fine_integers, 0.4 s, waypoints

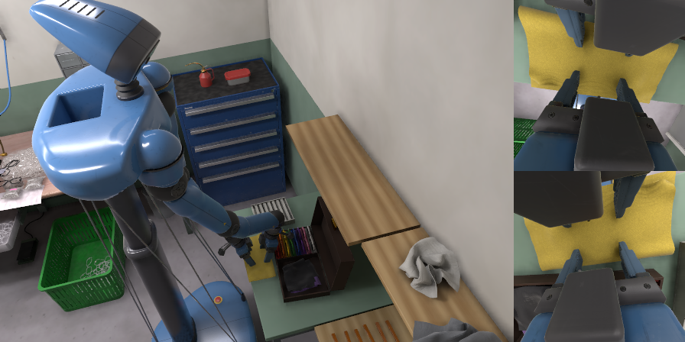R 363 8 17, -29 0 -96, 1 100 0, 70. L 292 8 20, 30 -1 -95, -2 -100 0, 70. Base. Camera 201 -1064 1463, 12 75 -66, 97 -24 -9
36274,783,1729,-209,-28465,-28,6978,29216,843,2010,31011,-286,4732,7024,0,0,0

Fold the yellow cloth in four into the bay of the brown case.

36258,692,1604,-213,-28462,10,6977,29303,810,1381,31012,-284,4723,7024,3,16,1
